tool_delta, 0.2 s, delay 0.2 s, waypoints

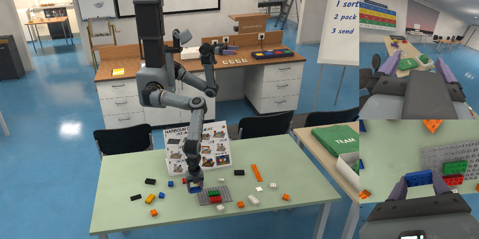R 17 1181 1260, 0 100 -1, 99 0 17, 62. L 328 592 1919, 91 -2 -42, -42 -3 -91, 94. Base. Camera 2014, -3 50 87, 100 6 0

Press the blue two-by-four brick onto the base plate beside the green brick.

R516544499500501495490 L500500500 B500500500
